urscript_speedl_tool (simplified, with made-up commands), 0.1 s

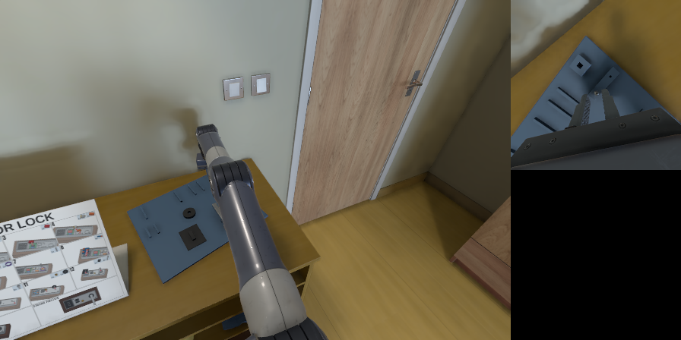R -174 676 771, -1 99 11, 99 0 10, 25. Base. Camera 734, 0 64 77, 100 0 0

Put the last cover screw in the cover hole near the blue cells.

speedl(in_tool([-0.008, 0.001, 0.025, 0.00, 0.00, 0.00]), a=5)
rq_move(198)
set_base([0.000, 0.000, 0.00])
